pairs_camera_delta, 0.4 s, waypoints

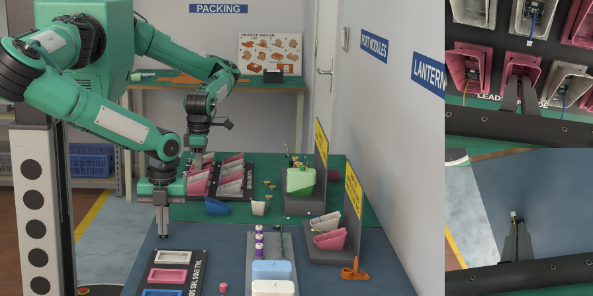R -139 192 1395, -1 96 28, 100 2 -5, 0. L -72 68 1803, -1 96 28, -5 28 -96, 7. Base. Camera 1382, 1 -96 -27

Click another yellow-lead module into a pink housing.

R: position x=+2 y=-48 z=-12 rotation rx=+0.0 ry=-0.5 rz=-0.2 grip=-1 | L: position x=+6 y=-42 z=-9 rotation rx=+0.1 ry=-1.7 rz=-0.5 grip=+2 | base forward=+0 left=+0 turn_left=+0.0
